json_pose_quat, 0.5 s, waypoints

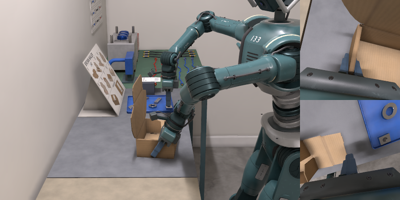R 419 -276 80, 1 1 -100, -13 -99 -1, 0. L 476 99 22, 52 -6 -85, -11 -99 0, 9. Base. Camera 448 1487 727, 3 -94 -34, -100 -3 -2
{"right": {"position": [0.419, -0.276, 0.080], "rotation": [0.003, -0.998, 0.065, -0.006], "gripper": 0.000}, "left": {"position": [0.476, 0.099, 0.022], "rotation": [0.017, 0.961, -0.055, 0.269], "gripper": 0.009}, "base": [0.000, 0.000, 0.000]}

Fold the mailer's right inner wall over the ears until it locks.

{"right": {"position": [0.420, -0.276, 0.013], "rotation": [0.003, -0.998, 0.068, -0.011]}, "left": {"position": [0.477, 0.099, 0.020], "rotation": [0.017, 0.960, -0.054, 0.274], "gripper": 0.000}}
